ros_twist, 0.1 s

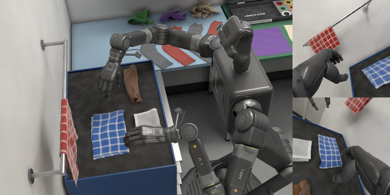R 533 -140 1084, 8 12 -99, 56 82 14, 77, tips 15 1 125, 21 92 126, 4 92 126, -12 92 122, -28 94 107. L 470 190 1121, 70 -15 -70, -71 0 -70, 50, tips 15 -15 125, 21 -79 125, 4 -80 126, -13 -80 122, -27 -82 109. Base. Camera 464 1098 2286, -4 -70 -72, -99 13 -6

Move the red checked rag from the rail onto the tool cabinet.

right_twist: {linear: {x: 0.004, y: 0.024, z: 0.021}, angular: {x: 0.09, y: -0.08, z: -0.08}}
right_gripper: {position: 0.074}
right_thumb: {thumb_x: 0.000, thumb_y: 0.020, thumb_z: 0.000}
right_index: {index_x: 0.000, index_y: -0.021, index_z: 0.000}
right_middle: {middle_x: 0.000, middle_y: -0.026, middle_z: 0.000}
right_ring: {ring_x: 0.000, ring_y: -0.026, ring_z: 0.000}
right_little: {little_x: 0.000, little_y: -0.035, little_z: 0.010}
left_twist: {linear: {x: 0.011, y: 0.019, z: 0.020}, angular: {x: 0.00, y: -0.04, z: 0.00}}
left_gripper: {position: 0.052}
left_thumb: {thumb_x: 0.000, thumb_y: 0.024, thumb_z: 0.000}
left_index: {index_x: 0.000, index_y: -0.029, index_z: 0.000}
left_middle: {middle_x: 0.000, middle_y: -0.030, middle_z: -0.002}
left_ring: {ring_x: 0.000, ring_y: -0.029, ring_z: 0.000}
left_little: {little_x: 0.000, little_y: -0.019, little_z: 0.000}
cmd_vel: {linear: {x: 0.000, y: 0.000}, angular: {z: 0.00}}
